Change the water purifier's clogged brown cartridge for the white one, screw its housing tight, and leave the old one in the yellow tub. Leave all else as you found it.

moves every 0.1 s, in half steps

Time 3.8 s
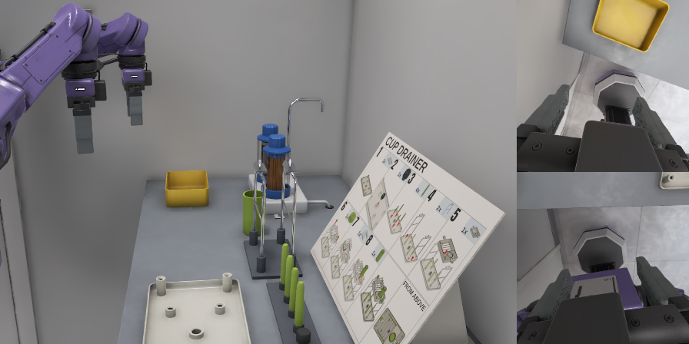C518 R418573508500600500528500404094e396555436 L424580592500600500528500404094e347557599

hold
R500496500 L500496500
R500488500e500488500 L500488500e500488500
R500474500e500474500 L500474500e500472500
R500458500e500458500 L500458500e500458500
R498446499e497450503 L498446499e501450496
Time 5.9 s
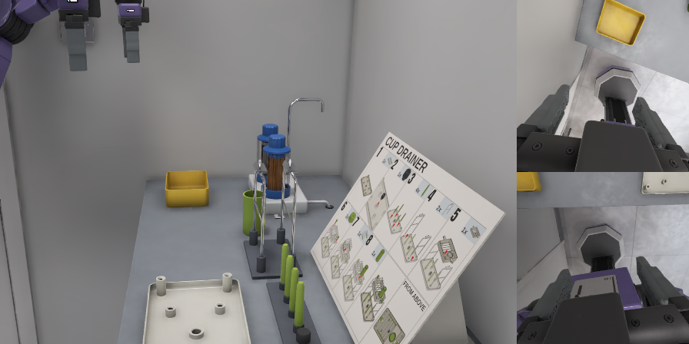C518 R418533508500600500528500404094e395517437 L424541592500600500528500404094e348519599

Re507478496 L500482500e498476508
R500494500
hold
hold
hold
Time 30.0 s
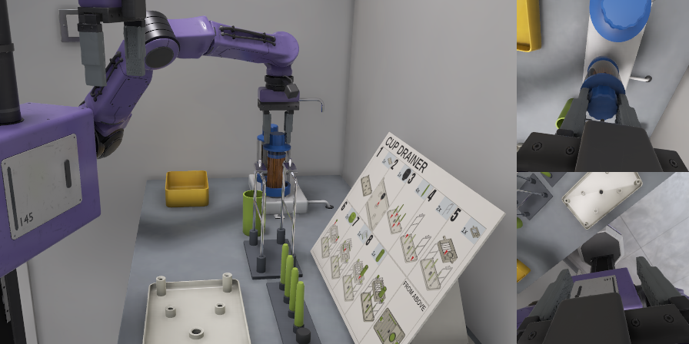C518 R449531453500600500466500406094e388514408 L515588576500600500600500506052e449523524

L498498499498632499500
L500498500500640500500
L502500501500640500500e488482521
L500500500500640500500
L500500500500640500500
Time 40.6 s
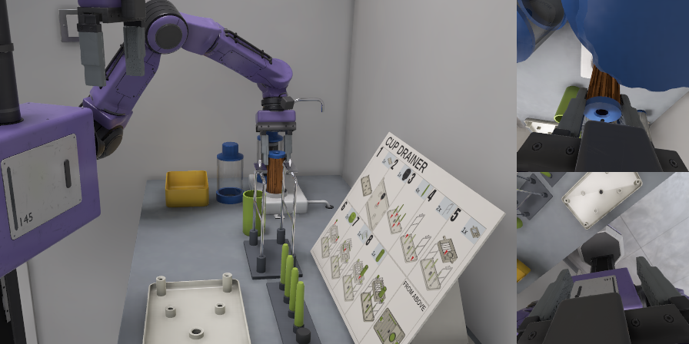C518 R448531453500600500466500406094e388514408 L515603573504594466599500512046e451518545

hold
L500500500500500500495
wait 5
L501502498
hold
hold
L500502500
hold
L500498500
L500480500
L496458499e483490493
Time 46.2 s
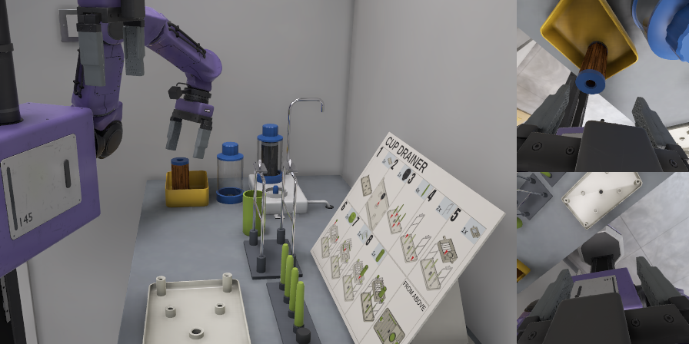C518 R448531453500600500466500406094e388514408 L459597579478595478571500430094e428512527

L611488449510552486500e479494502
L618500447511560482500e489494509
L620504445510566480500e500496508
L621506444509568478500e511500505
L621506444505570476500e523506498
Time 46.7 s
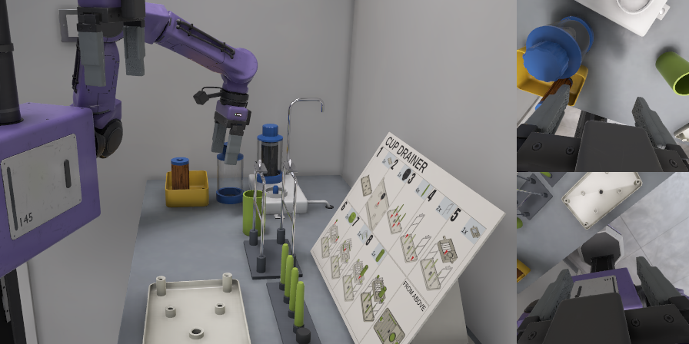C518 R448531453500600500466500406094e388514408 L484597567485599496531500405094e426511528

L623506442503570476500
L624506440501570475500
L624506440499570475500
L624506438497570474500e545510517
L624504438495570476500e552512523
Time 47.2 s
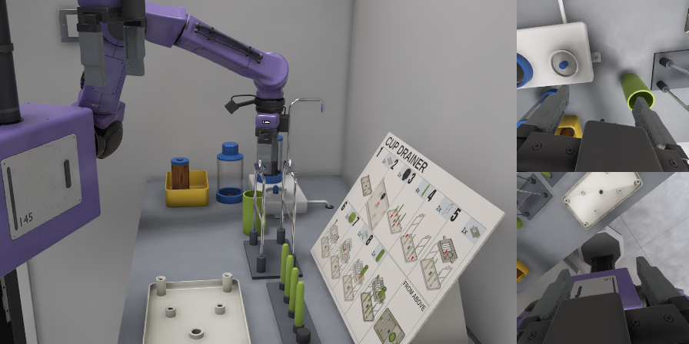C518 R448531453500600500466500406094e388514408 L512598554502600500478500402094e435513530

L623504436491570474500e558516529
L623504436488570476500
L621506435486570477500
L621504435485570479500
L619504435485568481500
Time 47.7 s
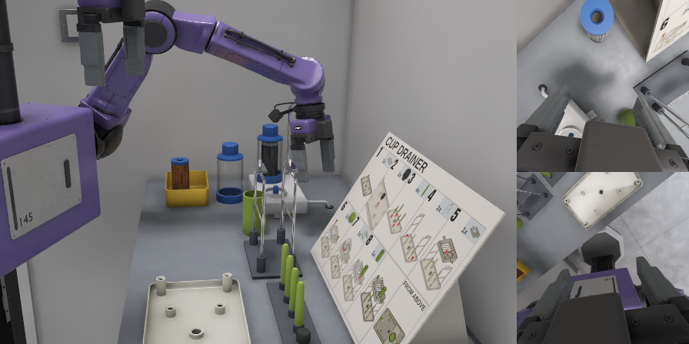C518 R448531453500600500466500406094e388514408 L538598539514598486431499428094e449518539

L619504435482566484500
L615504436481562486500e597584539
L600504444484552489500
L579504458488536490500
L552504473492520493500
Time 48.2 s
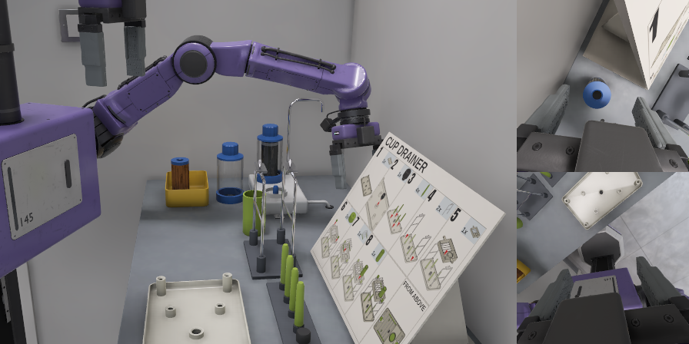C518 R449531453500600500466500406094e388514408 L560599526513595470408500461094e469535546

hold
hold
hold
L500500500500500500500
hold
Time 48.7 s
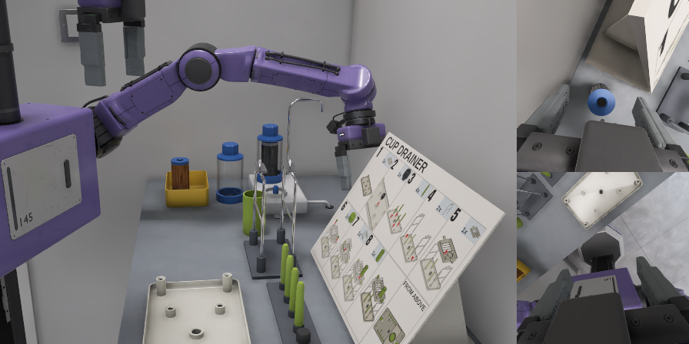C518 R448531453500600500466500406094e388514408 L562599526513594468407500463094e471539547

hold
hold
L498514501500500500482
L496532501
L498550501
L498558499
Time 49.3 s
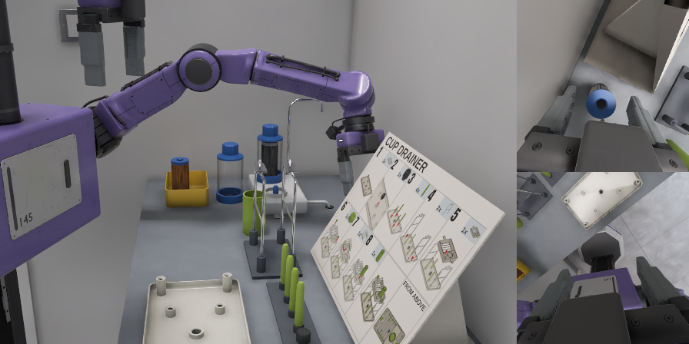C518 R448531453500600500466500406094e388514408 L562604526513594468407500463076e472539547

L500552500
L500538500
L500520500
hold
hold
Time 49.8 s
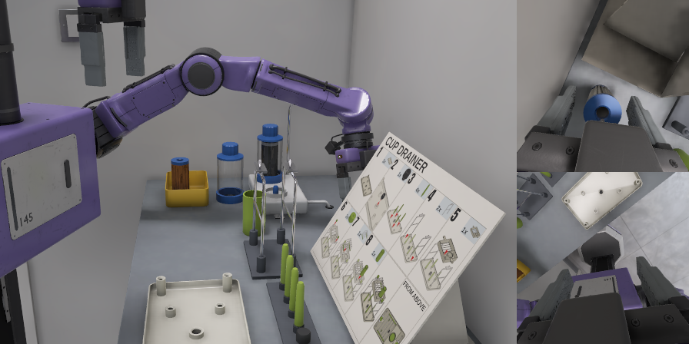C518 R449531453500600500466500406094e388514408 L562612526513594468407500463076e473541547

hold
L500500500500500500466
hold
hold
hold
L499496502
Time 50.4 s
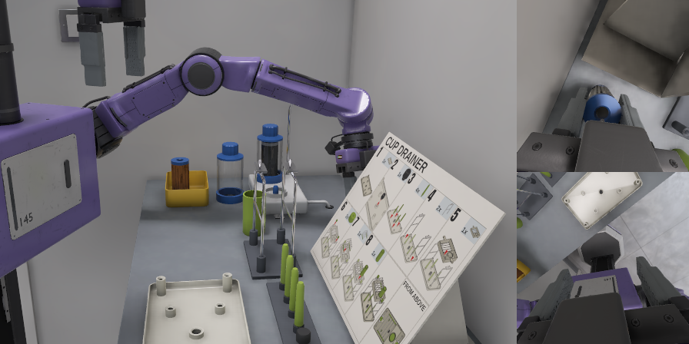C518 R448531453500600500466500406094e388514408 L562612526513594468407500463046e473541547

L499476502500500500495
L497452503
L488424511500498500500
L474408526500494500500
L452416551500492500500e445426517
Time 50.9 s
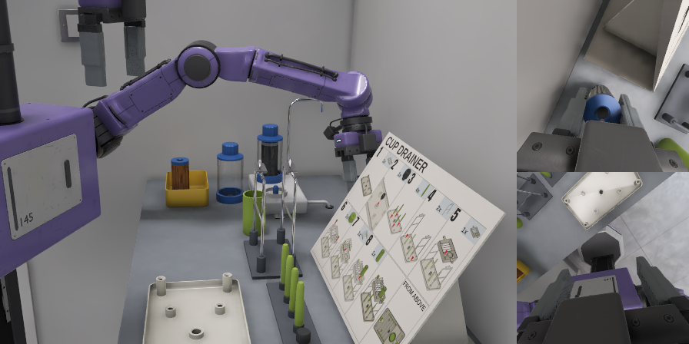C518 R449531453500600500466500406094e388514408 L560601528513594468408500461045e470536548

L431438572500488500500
L417468586500488500500
L410488593499486502500
L409500596501486502500
L409504596501486502500
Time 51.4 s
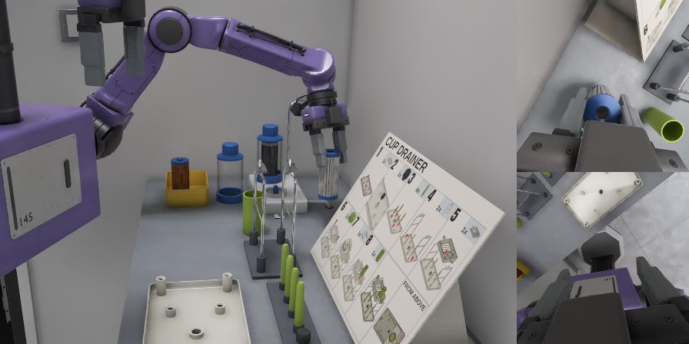C518 R448531453500600500466500406094e388514408 L543592546517594469412500452045e453519555

L409506596501486502500e427458529
L407508596499486502500e430464527
L410508595502486501500e436470513
L414508587502486501500e448476491
L431506574502488501500e466484475
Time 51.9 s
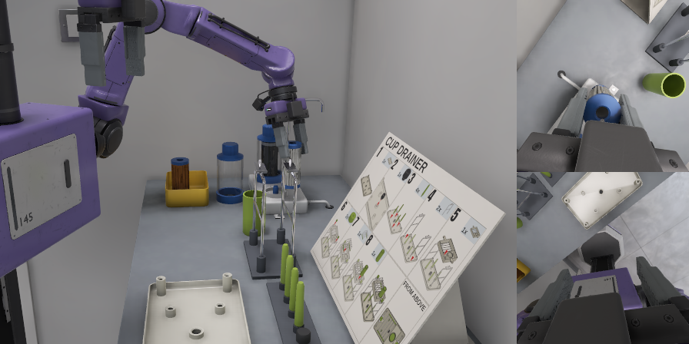C518 R448531453500600500466500406094e388514408 L523594567520594472418500443045e438511560

L449504554e483490472
L472502531499496502500e495496482
hold
hold
hold
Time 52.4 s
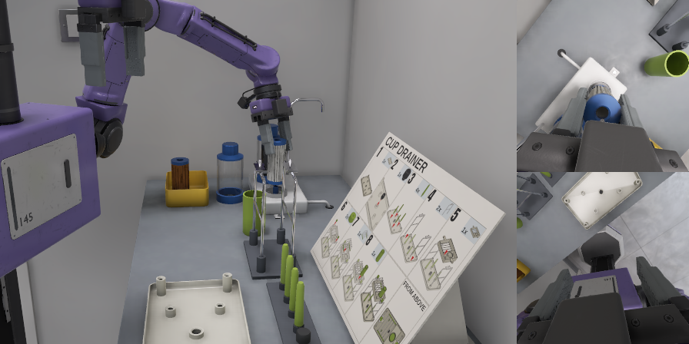C518 R449531453500600500466500406094e388514408 L516594574520594472420500440045e435509557

hold
L499510498
L499522498e512504487
L499532498e519508476
L501534498e525510470
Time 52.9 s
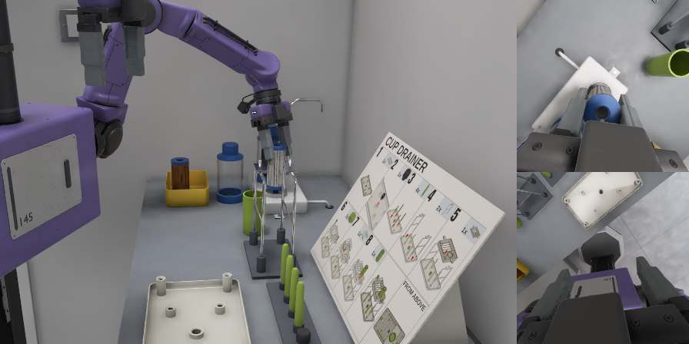C518 R448531453500600500466500406094e388514408 L516598574520594472420500440046e437510555

L501532498e524510476
L499530498500500500500e522508483
L498520499
L498510499
hold
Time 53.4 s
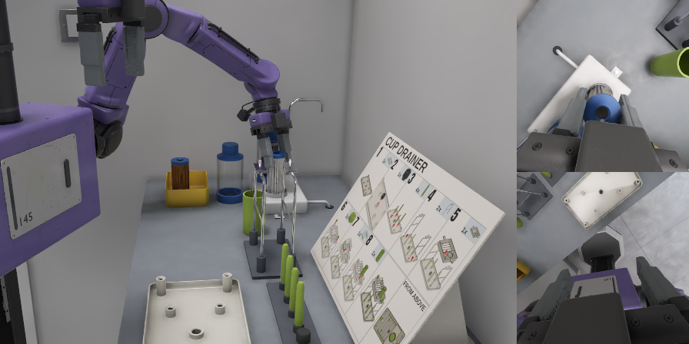C518 R448531453500600500466500406094e388514407 L516603574521594473420501440046e441512551

hold
hold
L501504498500500500519
hold
hold
hold
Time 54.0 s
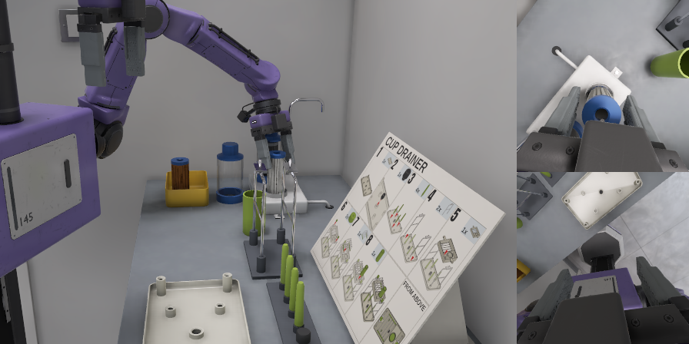C518 R449531453500600500466500406094e388514408 L516603573521594473420500440064e441512551

L499484502500500500512
L499460502e486494490
L493440504501490502500e482494461
L483430510507474506500e483500428
L456436523511450514500e477504406
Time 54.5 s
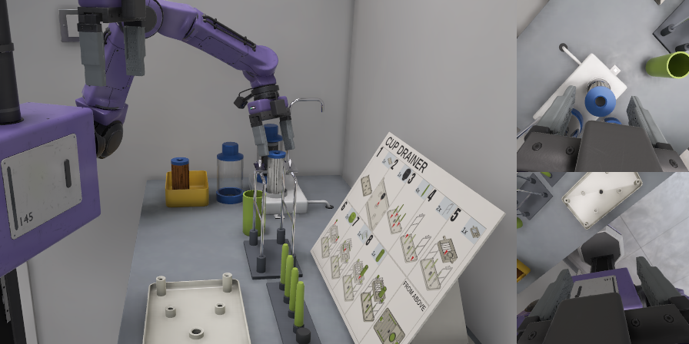C518 R448531453500600500466500406094e388514408 L515593575521595477426500433076e439511545

L421454542517424522500e469508399
L390474557517404528500e469514406
L375490564516394532500e473514428
L383500558511398532500e487512452
L404504545506410531500e500508479
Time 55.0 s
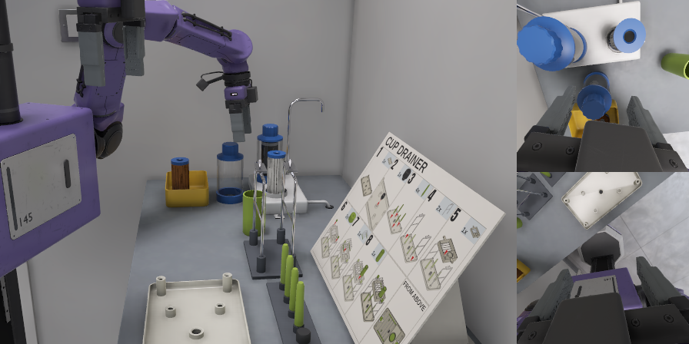C518 R448531453500600500466500406094e388514408 L491588587509600499489500401076e432513527

L435504529501434525500e509506492
L466502515500462515500
hold
hold
hold
L498526501
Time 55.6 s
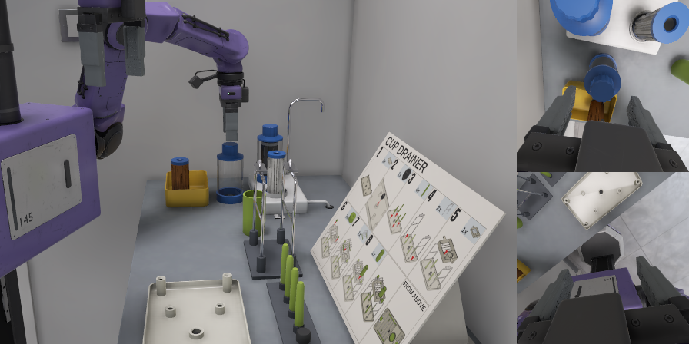C518 R448531453500600500466500406094e388514408 L485589589501600500512500401076e433514526

L498550501
L498562501
L500552500
L500532500
L500514500500500500460
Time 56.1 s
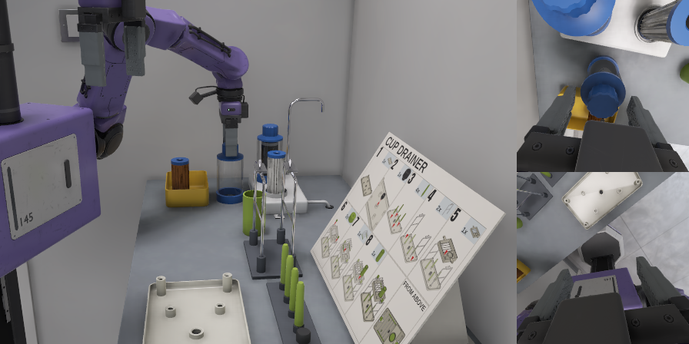C518 R449531453500600500466500406094e388514408 L485599589500600500512500401076e437515527

L500502500500500500460
L500500500500500500460
L500500500500500500490
L500496500500500500490
L500478500500500500490
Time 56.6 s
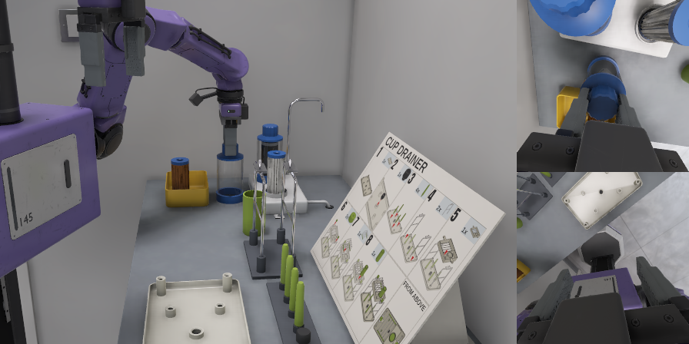C518 R449531453500600500466500406094e388514408 L485599589500600500512500401041e437515527

L500452500500496500500
L500418500500484500500
L500390500500466500500
L502374499500446500500e464488502
L507372496500430500500e476490503
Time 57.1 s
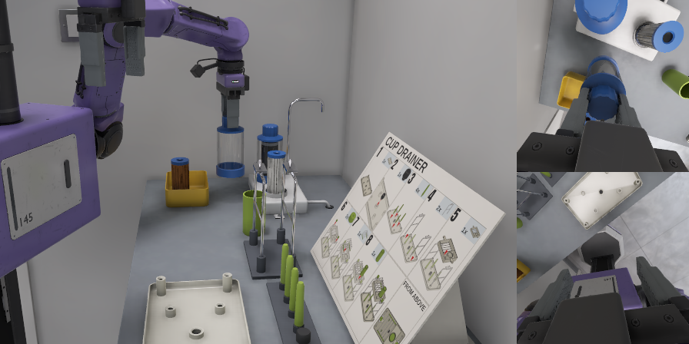C518 R448531453500600500466500406094e388514408 L485579589500600500535500406041e431513527

L524378488500420500500
L544390479500416500500
L572418467500416500500
L593448458500416500500
L608480452500418500500e564522510
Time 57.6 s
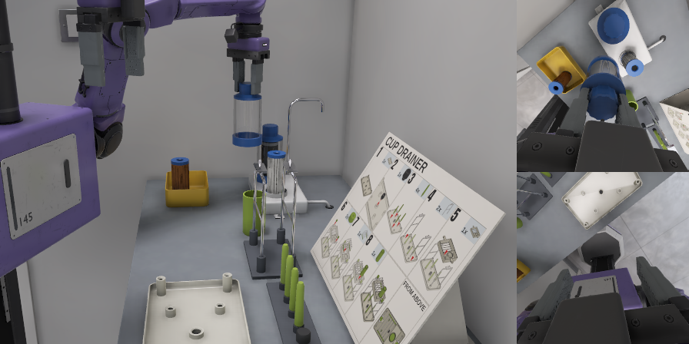C518 R448531453500600500466500406094e388514407 L499559583499600501584501445041e434513528

L608498452500420500500e566526509
L590508457499432498500e557526506
L566508467499446498500
L537506482499468498500
hold
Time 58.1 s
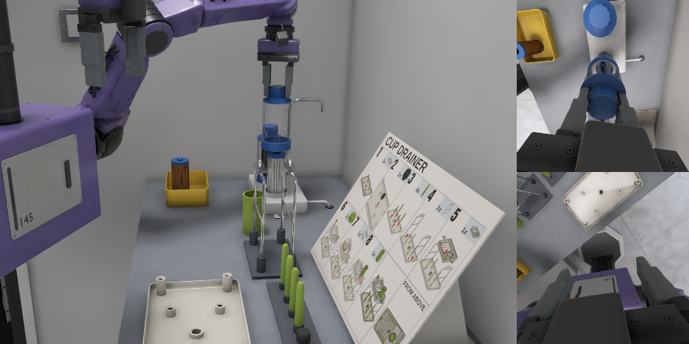C518 R449531453500600500466500406094e388514408 L514560576500600500599500485041e445518530

hold
L500500500
hold
L500500500500496500500
L500504500500480500500
L502512501500456500500
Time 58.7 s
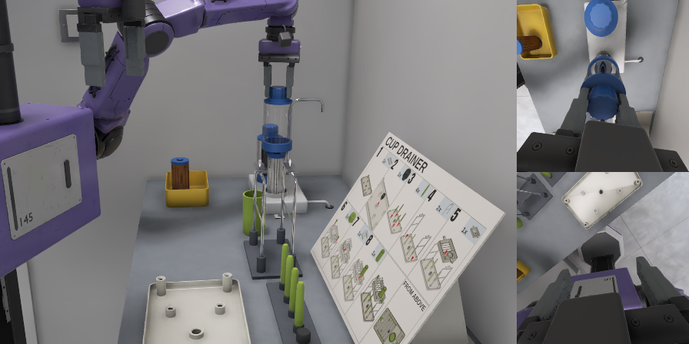C518 R448531453500600500466500406094e388514408 L515560576500600500600500492041e446518530

L502524501500428500500
L502534501500406500500e513518477
L500544500500392500500
L500552500502386501500
L500558500502386501500e517526472
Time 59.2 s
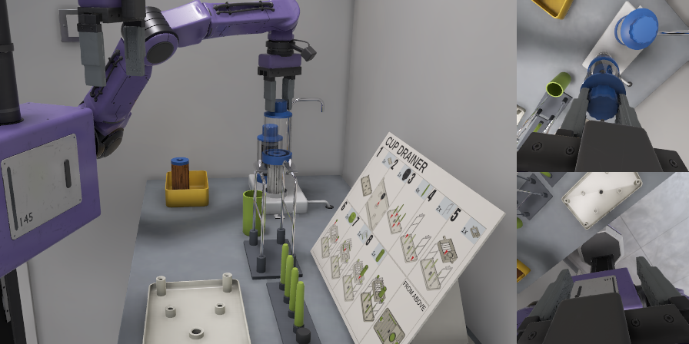C518 R449531453500600500466500406094e388514408 L515569576500600500578500563041e448522526

L500560500502386501500e517528472
L500560500501386498500e518528474
L500556500501390498500e515526477
L498550499501408498500e514522481
L498546499500430500500e513520485
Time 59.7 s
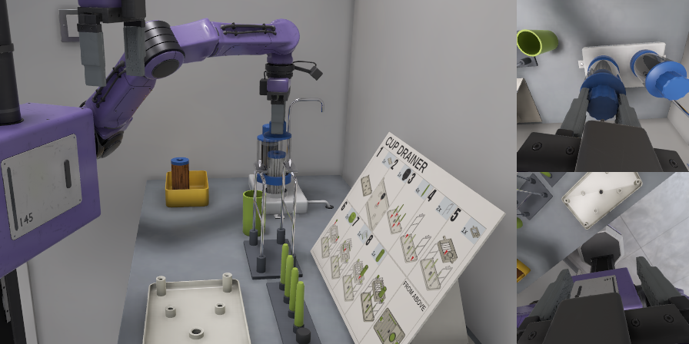C518 R449531453500600500466500406094e388514408 L515582576500600500508500600041e452527520

L498540499500458500500
L500536500
L498524499
L500512500500508500500
L500502500500548500500
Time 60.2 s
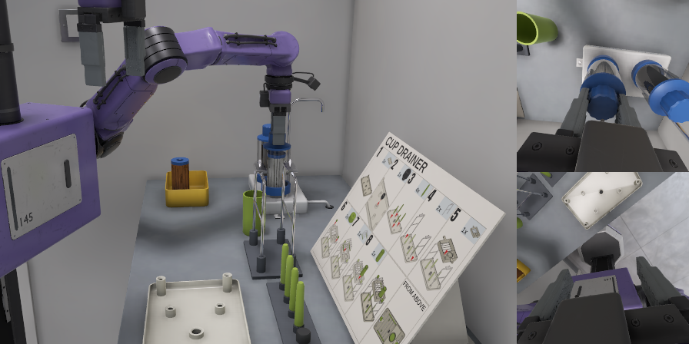C518 R448531453500600500466500406094e388514408 L515588576500600500497500600041e453530519

L498502499499594502500e499496504
L498502499499626502500e490480514
L498502499499638502500e472454540
L498502499499640502500e464444552
L498502499499640502500
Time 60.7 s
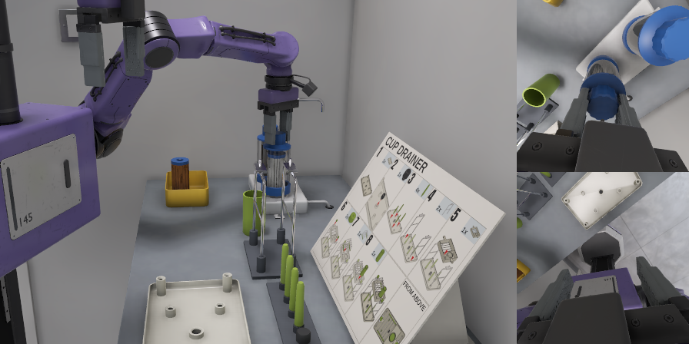C518 R448531453500600500466500406094e388514408 L515588576500600500581500559041e449523524

L498502499499640502500
L498502499499640502500
L498500499499640502500e486480525
L498500499499640502500
L498500499499638502500
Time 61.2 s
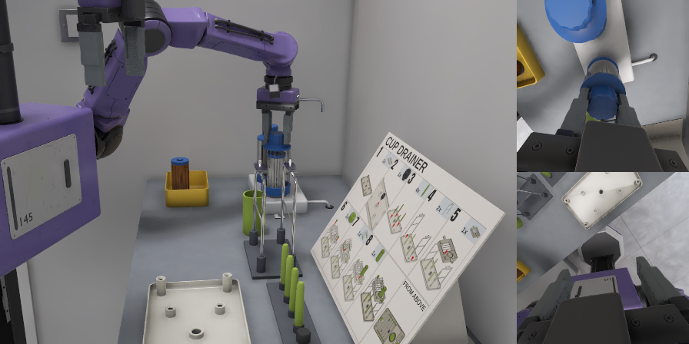C518 R448531453500600500466500406094e388514408 L515588576501600500590500457041e445518531

L498500501499640502500e488486526
L498500501501640502500
L498500501501640502500
L498500501501638502500e487482538
L498500501501638502500
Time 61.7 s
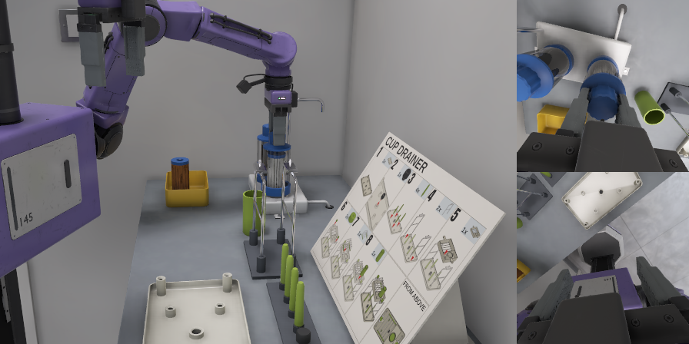C518 R448531453500600500466500406094e388514408 L515589576501600500505500400041e442514538

L499500502501640502500
L499500502501640502500e483486551
L499500502502640501500
L499500502502638501500e490494535
L499500502502640501500e495498517
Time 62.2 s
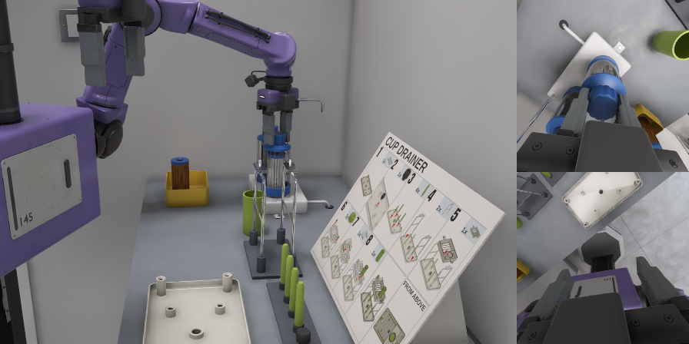C518 R449531453500600500466500406094e388514408 L515589576500600500414500448041e438511550

L500500500502640501500e498500506
L500500500502640501500e501500502
L500500500502638501500e499498504
L500500500502638501500e499500504
L500500500502640501500e497498512
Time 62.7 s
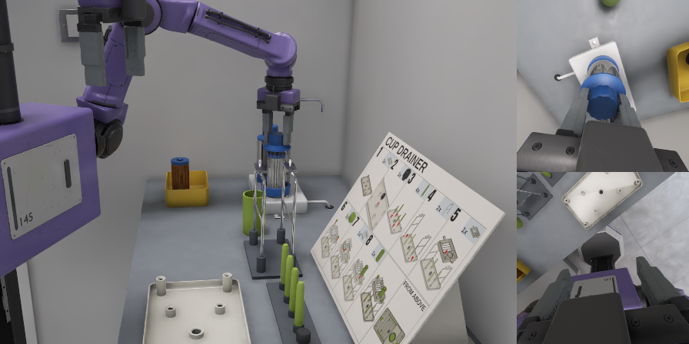C518 R449531453500600500466500406094e388514408 L515589576500600500414500551041e438510552

L500500500500640500500
L500500500500640500500e487496550
L500500500500638500500
L500498500500630500500
L500498500500592500500
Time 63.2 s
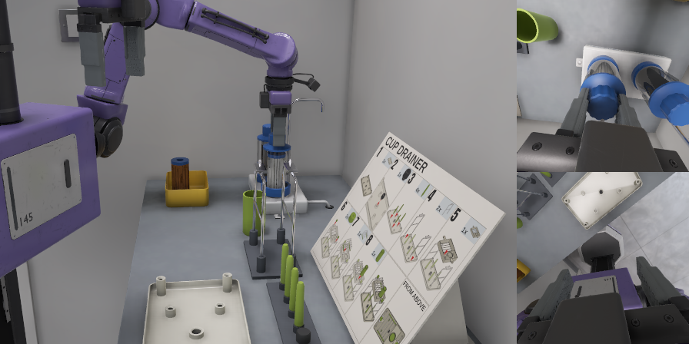C518 R449531453500600500466500406094e388514408 L515589576500600500501500600041e436510563

hold
L500498500
hold
hold
L500498500500450500535e506496464
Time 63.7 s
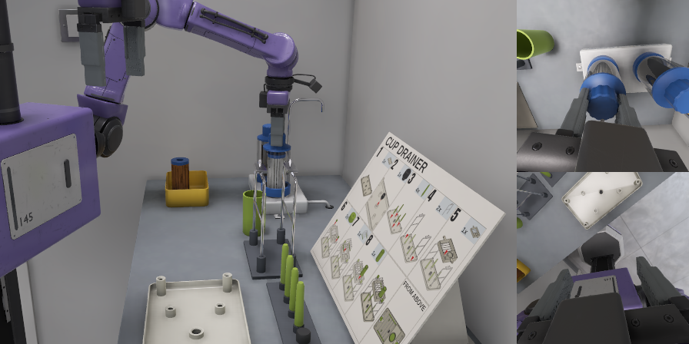C518 R449531453500600500466500406094e388514408 L515589576500600500512500599041e435511566

L500498500500400500500
L498498499500362500500
L498498499500354500500e517502422
L498498499500354500500
L498498499500354500500
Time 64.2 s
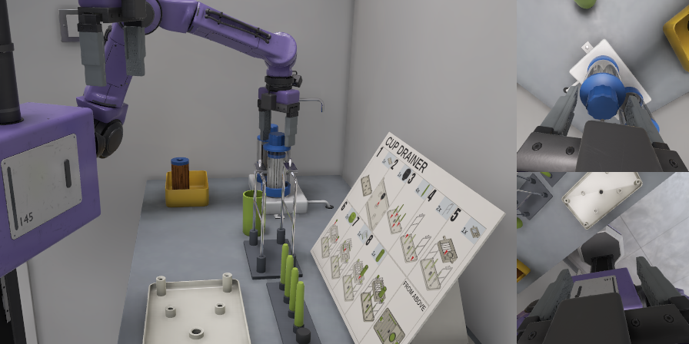C518 R448531453500600500466500406094e388514408 L515589576500600500421500561076e438510552

L500500500502354501500e522514433
L500502500502356501500
L500500500502356501500
L500500500500356500500e519520449
L500498500500354500500
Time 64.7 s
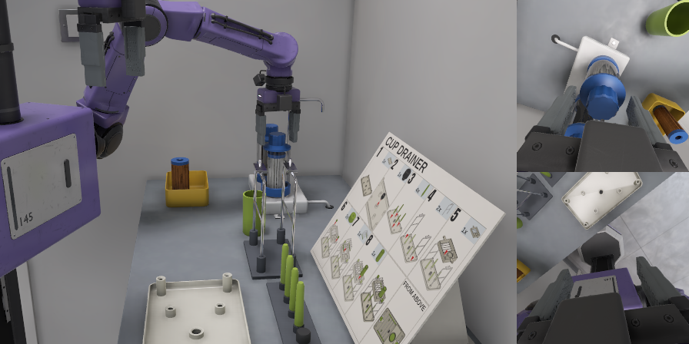C518 R448531453500600500466500406094e388514407 L515589576500600500411500455076e442514539

L500500500500354500500
L500500500500354500500e516522459
L500500500500356500500
L498500499500356500500
L498500499500356500500e515522471
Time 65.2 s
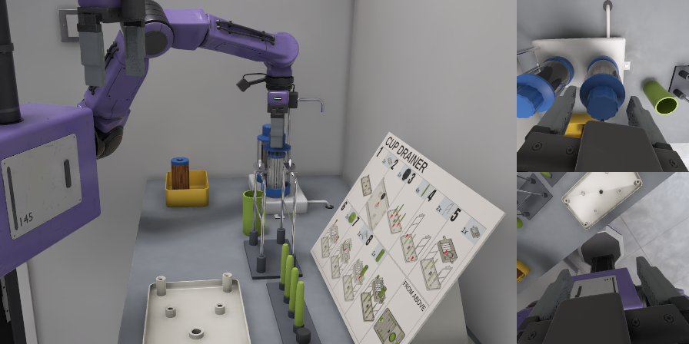C518 R449531453500600500466500406094e388514408 L515589576500600500502500400076e446518530

L498500499500354500500
L500500500500354500500
L500498500500354500500e512518479
L500498500500354500500
L500500500500354500500
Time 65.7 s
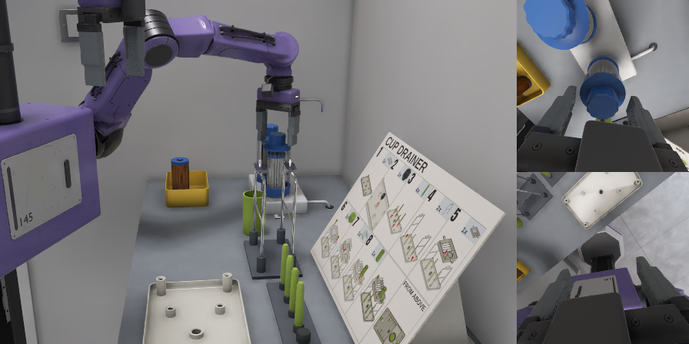C518 R448531453500600500466500406094e388514408 L515588576500600500591500459076e449523525

L499500502500354500500e503504497
L500500500500356500500
L499500502500356500500e497496503
L500500500502354501500
L498500499500354500500
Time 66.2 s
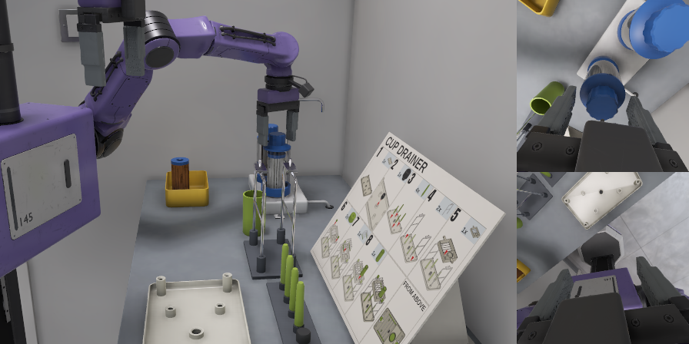C518 R448531453500600500466500406094e388514408 L515589576500600500576500565076e449523524

L498500499500354500500
L500498500501362498500e506514485
L500498500502404501500
L500500500500452500460
L500500500500488500460
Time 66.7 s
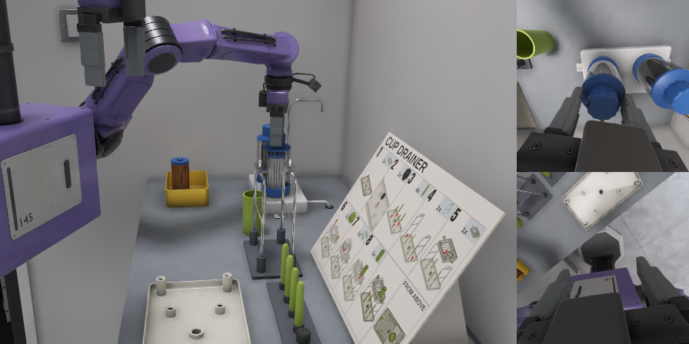C518 R449531453500600500466500406094e388514408 L515588576500600500511500599043e451526522

L500500500500498500460
L500500500500500500490
L500500500500508500490
L500500500500550500490
L500500500500598500500
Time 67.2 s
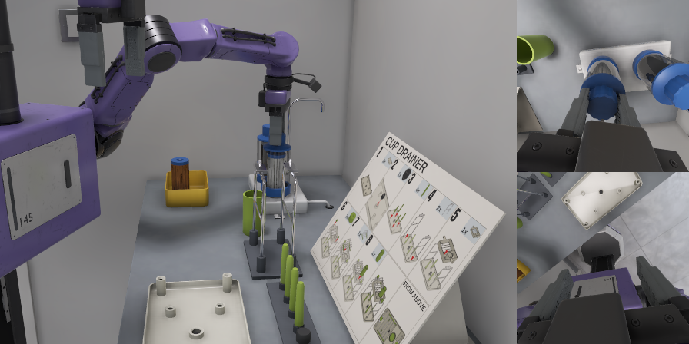C518 R448531453500600500466500406094e388514408 L515588576500600500526500596040e450525523

L500500500500634500500e482472526
L500500500500644500500
L500500500500646500500
L498500499500646500500
L498500499500646500500e486480527
